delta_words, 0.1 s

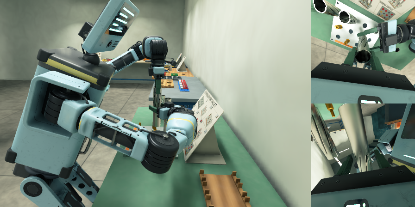R 12 314 970, -59 0 81, -81 0 -59, 65. L 12 230 968, 0 100 2, 14 2 -99, 40. Base. Camera 542, 0 29 96, 100 -2 0

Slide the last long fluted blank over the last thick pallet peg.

R right 17 near 24 tipright 1 L left 1 up 4 away 1 tipaway 0 close 40 B500500500
